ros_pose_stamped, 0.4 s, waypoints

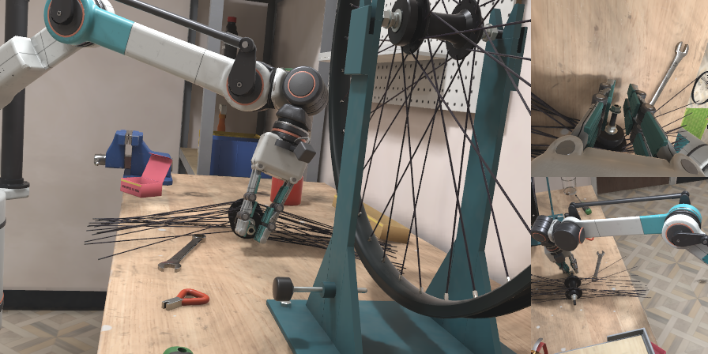R 799 115 43, -11 -33 -94, -73 -61 30, 23. Camera 1303 -673 275, -52 84 -15, 84 54 10
pose: {position: {x: 0.7990, y: 0.1150, z: 0.0430}, orientation: {x: 0.898, y: -0.403, z: 0.020, w: 0.177}}
gripper: {position: 0.0232}

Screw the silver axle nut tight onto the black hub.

pose: {position: {x: 0.7955, y: 0.1121, z: 0.0435}, orientation: {x: 0.890, y: -0.429, z: 0.139, w: -0.074}}
